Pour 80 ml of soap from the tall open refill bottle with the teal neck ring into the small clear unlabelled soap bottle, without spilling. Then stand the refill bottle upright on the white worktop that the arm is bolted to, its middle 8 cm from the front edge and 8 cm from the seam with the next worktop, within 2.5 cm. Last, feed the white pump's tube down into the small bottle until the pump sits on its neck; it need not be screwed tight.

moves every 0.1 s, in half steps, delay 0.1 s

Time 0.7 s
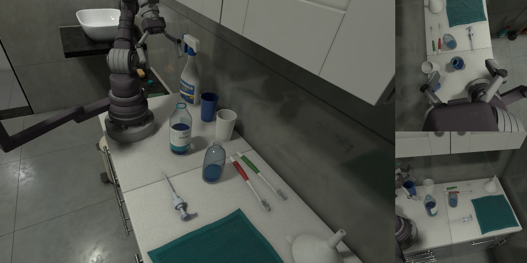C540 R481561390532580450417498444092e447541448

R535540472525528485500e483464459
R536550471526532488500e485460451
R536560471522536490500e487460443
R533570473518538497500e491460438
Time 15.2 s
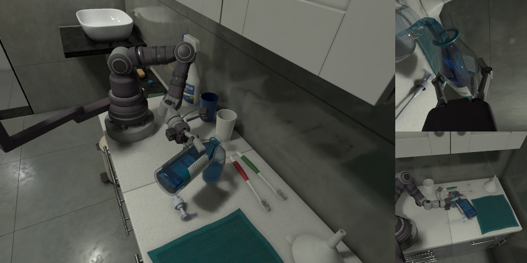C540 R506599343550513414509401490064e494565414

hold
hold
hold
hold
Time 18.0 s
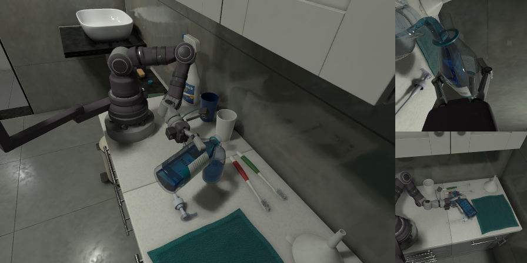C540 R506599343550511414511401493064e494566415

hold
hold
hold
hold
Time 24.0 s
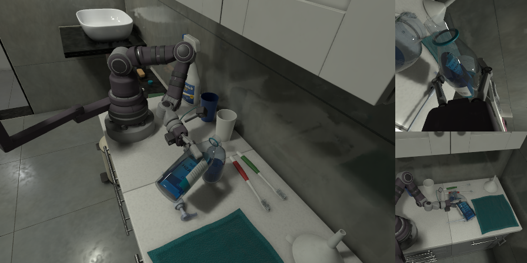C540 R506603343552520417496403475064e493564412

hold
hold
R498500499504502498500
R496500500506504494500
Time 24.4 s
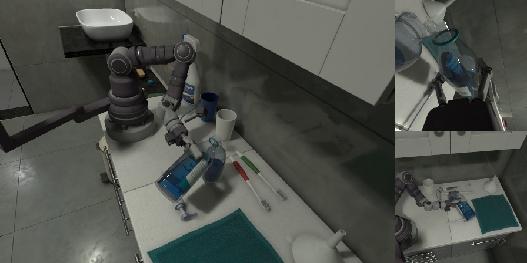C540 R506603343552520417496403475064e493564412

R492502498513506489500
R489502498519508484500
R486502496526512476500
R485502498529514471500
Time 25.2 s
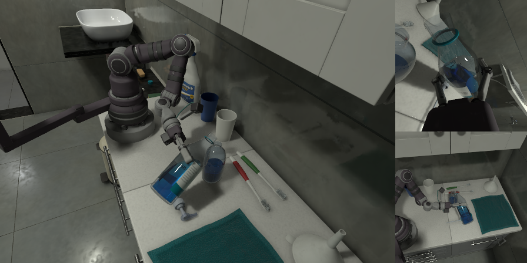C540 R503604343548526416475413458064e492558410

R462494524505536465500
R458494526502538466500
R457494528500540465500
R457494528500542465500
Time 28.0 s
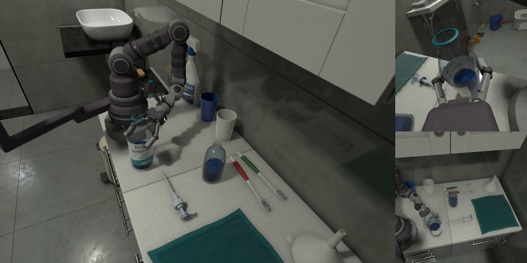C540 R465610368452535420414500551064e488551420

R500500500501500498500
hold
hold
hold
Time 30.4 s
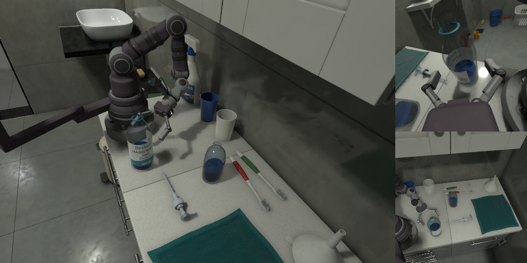C540 R470608376454540421414500551087e485547424

R591516504520482498464
R596524483522478499500
R588530459526472499500
R572532438531468500500
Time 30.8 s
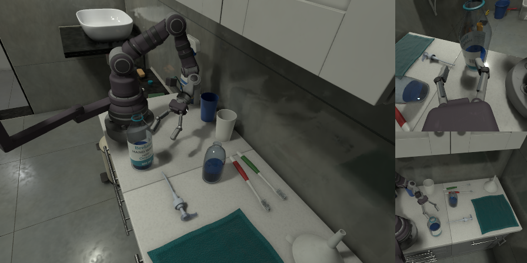C540 R483610378460549422410496544053e485548425

R547536414536462498500
R528538395539456498500
R514540387542454497500
R507536388542452497500
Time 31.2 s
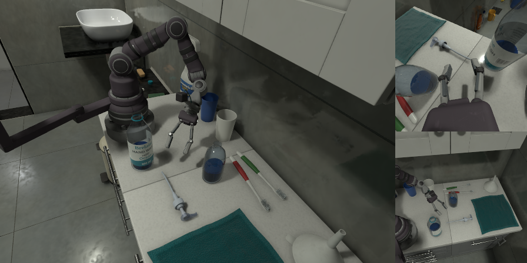C540 R493616367473562426404490526044e487548417

R503530399543452495500
R503522410543452495500
R502514427543452495500
R503508437542452497500
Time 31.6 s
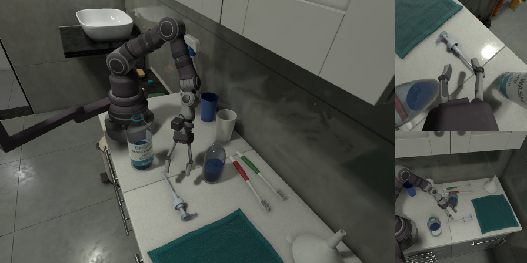C540 R494621351491578438401488499044e484545403

R504504447542452497500
R505502449542454497500
R504502455539456498500
R502500462536460498500
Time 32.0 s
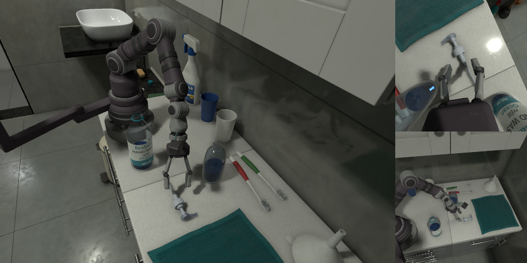C540 R494622343503589455403491476044e479545392

R501500471526468499500
R501500479519476500500
hold
R500500493
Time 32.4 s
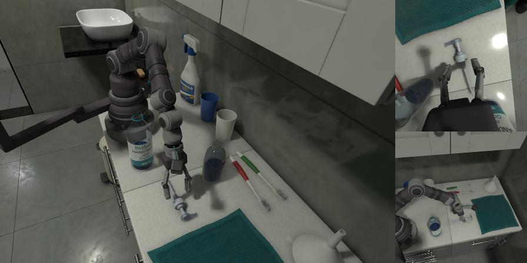C540 R495623337512596474411499455044e474548383

R499500497503498499500
hold
hold
hold
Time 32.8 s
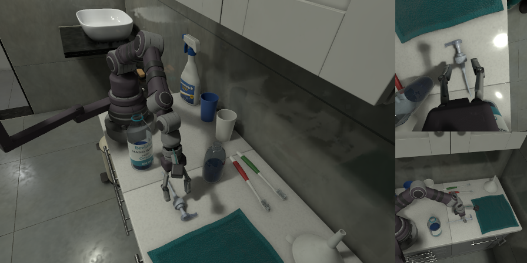C540 R495623336513597477412500452044e474549382

R500504500
R501508498500500500497
R502514497
R503520495
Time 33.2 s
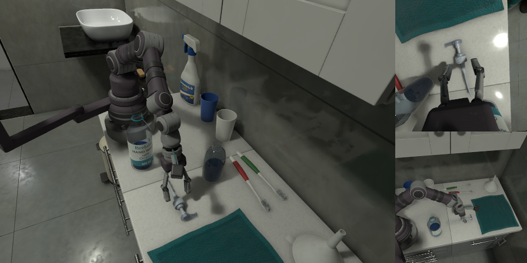C540 R495623336513597477412500452044e474550382

R503526495
R504532493
R504532493
R502530492
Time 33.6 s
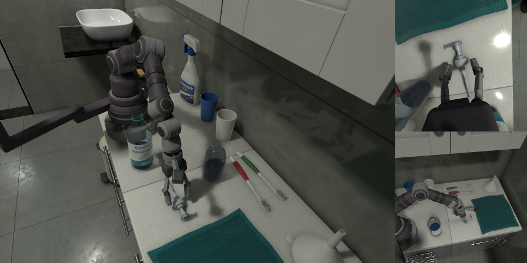C540 R495627335513597477412500452041e474552380

R501522494
R500516496
R501510498
hold
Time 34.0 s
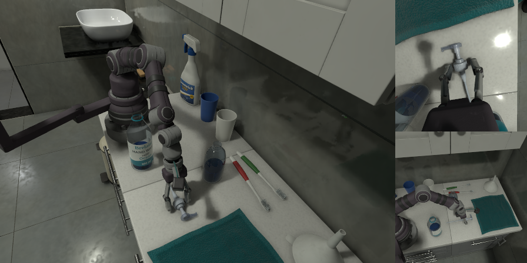C540 R495630334513597477412500452041e475556379

hold
R500500500500500500474
hold
hold
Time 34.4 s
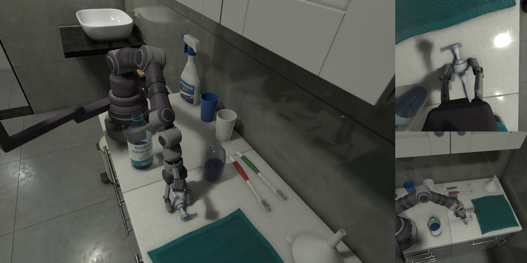C540 R496631334513597477412500452041e475556378

hold
hold
hold
hold
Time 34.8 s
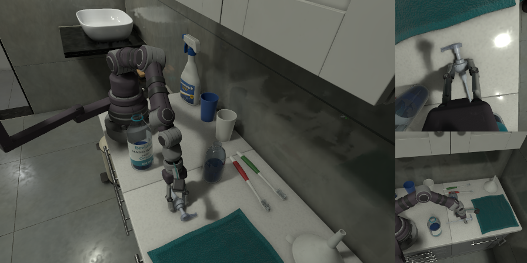C540 R495631334513597477412500452027e475556378

hold
R500492500497500498500
R500484500491500495500
R501468498484502492500
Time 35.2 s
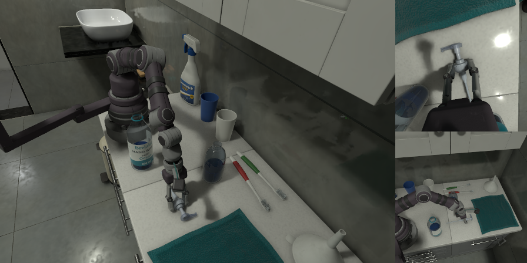C540 R496631334513597477412500452027e475556379

R501456498475502487500
R503444502467502485500
R506440506460502481500
R508442510457504479500
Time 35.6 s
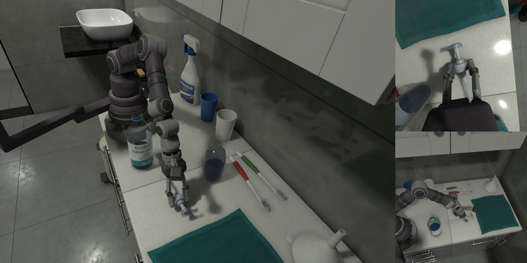C540 R496625334518592466412500453027e475550383

R511448513455504478500
R512456519454504479500
R514460520454504479500
R514462523454504479500
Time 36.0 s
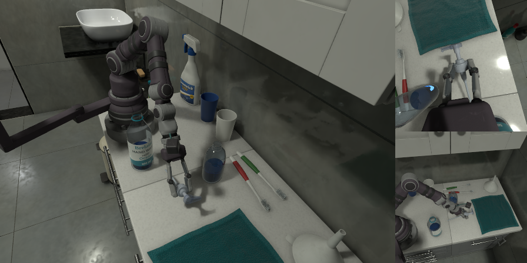C540 R497617335527580446411499455027e475543390

R515462521454502479500
R514460523454502479500
R516456524452502478500
R519446530452502478500
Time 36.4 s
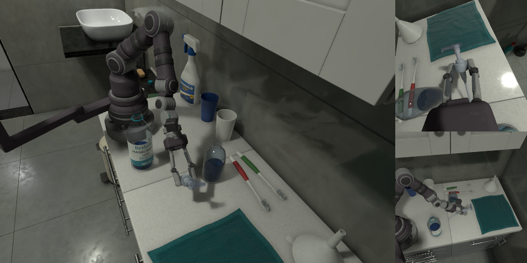C540 R499611339533561428410498457027e478541397

R523434535452502478500
R527418540452500478500
R531404545453500477500
R534394548452500476500
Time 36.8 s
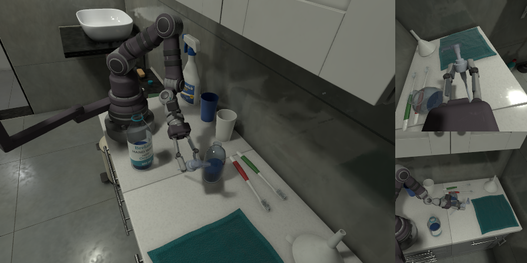C540 R502602344537537415409497459027e484544405

R533390550452502476500
R533390550452502476500
R533396550453502477500e499512567
R537410548456500476500e503524565
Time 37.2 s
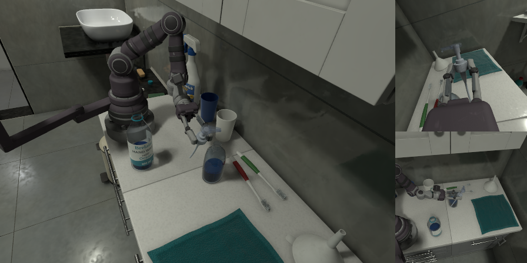C540 R507586351540511409409497459027e485545416

R540428545460498478500e510534557
R542450542466496479500
R541468536471494482500
R535482528479494488500
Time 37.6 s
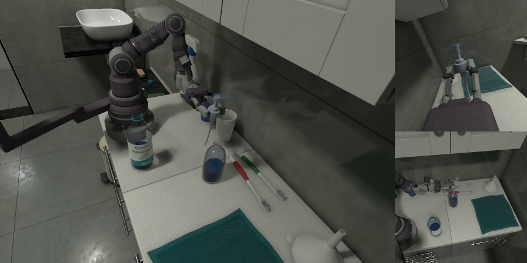C540 R513574359541486410409499459027e486549425

R526490518485494491500
hold
R507500504
hold
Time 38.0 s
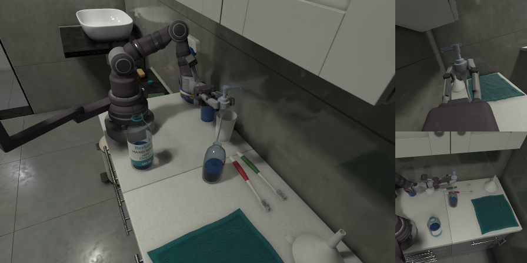C540 R518571362542476413410500456027e488554427

hold
R500500500
hold
R500500500
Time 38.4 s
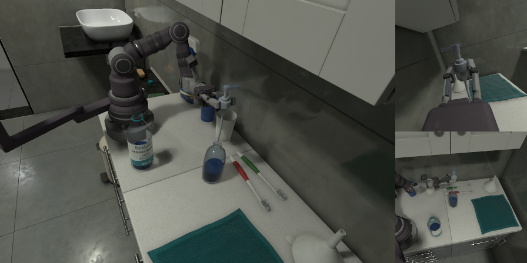C540 R518571363543474413410500456027e488554428

R500504500
R500508500
R500516500
R500524500
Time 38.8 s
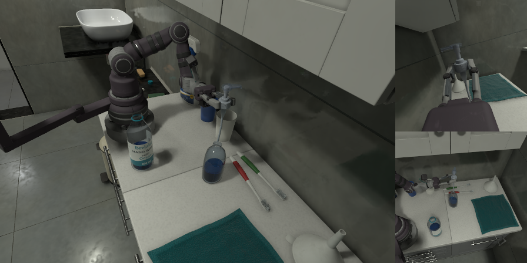C540 R518572363543474413410500456027e488555428

R500534500e509538512
R500544500e510548515
R500554500
R500564500
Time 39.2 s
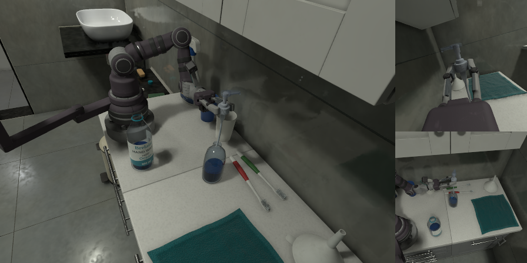C540 R518576363543474413410500456027e490559429

R500574500
R500578500e505580508
R498578499e500578507
R500572500
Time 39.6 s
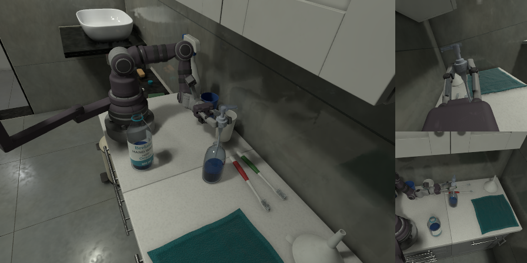C540 R519587363543474413410500456027e491570430

R500562500
R500550500
R500536500
R500524500
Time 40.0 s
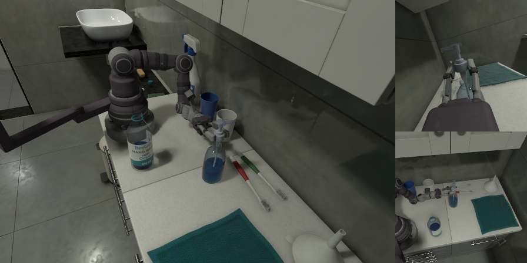C540 R519597363543474413410500456027e491580430

R500514500
hold
hold
hold
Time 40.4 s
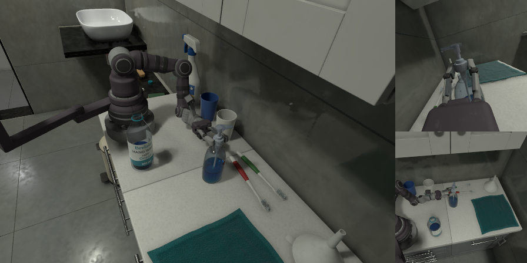C540 R518600363543474413410500456027e490583429

hold
hold
hold
hold
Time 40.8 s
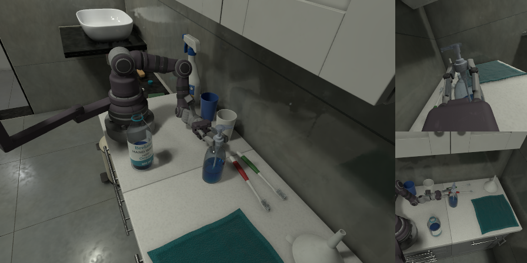C540 R518600362543474413410500456027e490583429

hold
hold
hold
hold
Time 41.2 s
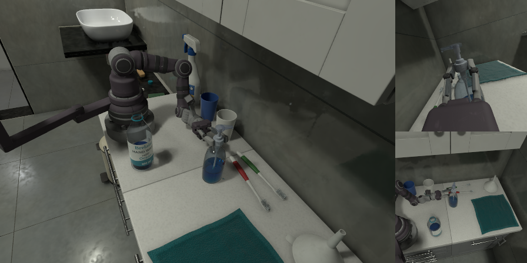C540 R518600362543474413410500456027e490583429

hold
hold
hold
hold
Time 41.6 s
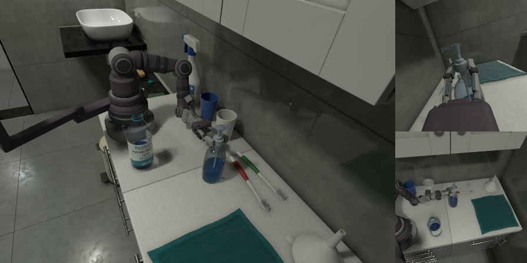C540 R518600362543474413410500456027e490583429

hold
hold
hold
hold
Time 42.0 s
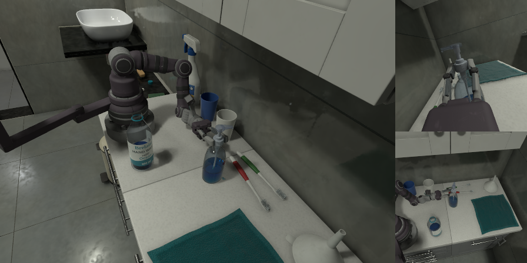C540 R518600362543474413410500456027e490583429

hold
hold
hold
hold
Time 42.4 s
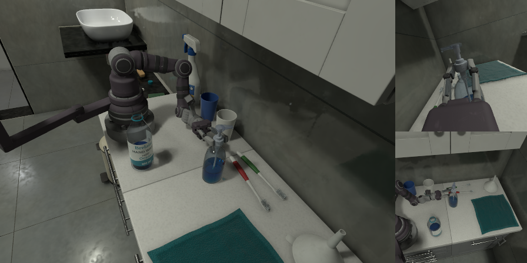C540 R518600362543474413410500456027e490583429

R499502502
R499504502
R498508503
R498510503
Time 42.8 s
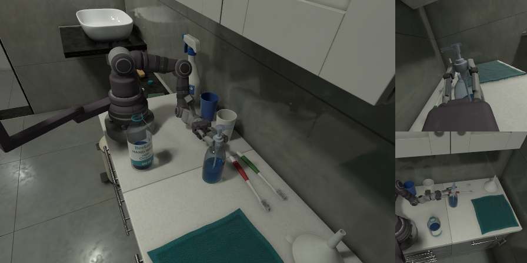C540 R518600363543474413410500456027e490583429

R499514502
R501514503
R502516501
R500516500
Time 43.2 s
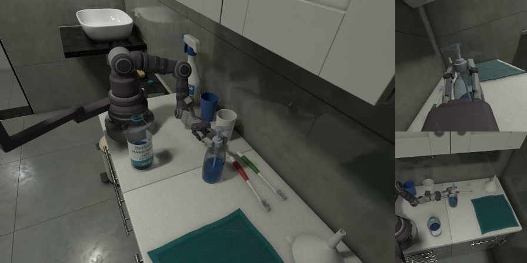C540 R518602363543474413410500456027e490585429

R500500500
hold
hold
hold
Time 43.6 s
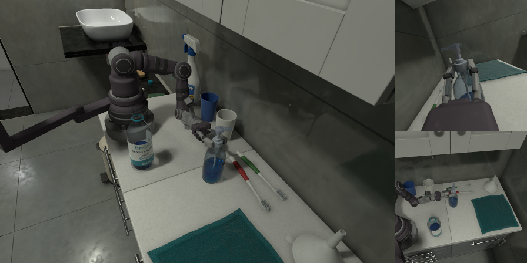C540 R518602363543474413410501456027e490585429

hold
hold
hold
hold
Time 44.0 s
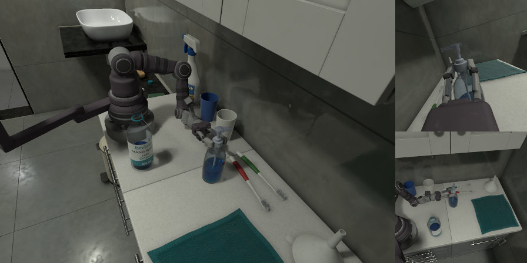C540 R518602363543474413410500456027e490585429

hold
hold
R499500502
hold
